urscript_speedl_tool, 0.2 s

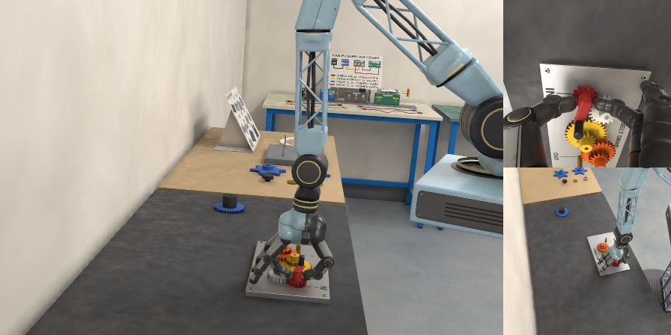R 144 623 1417, -5 100 2, -100 -5 6, 27, tips 0 -29 158, 30 100 174, 0 22 160, -30 99 174. Base. Camera 1521, 1 24 97, 100 -6 0

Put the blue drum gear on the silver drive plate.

speedl(in_tool([0.000, 0.000, 0.000, 0.00, 0.00, 0.00]), a=5)
rq_move(173)
set_thumb([0.000, -0.025, 0.011])
set_index([0.000, 0.045, -0.032])
set_middle([0.000, 0.022, 0.000])
set_ring([0.000, 0.021, -0.017])
set_base([0.000, 0.000, 0.00])
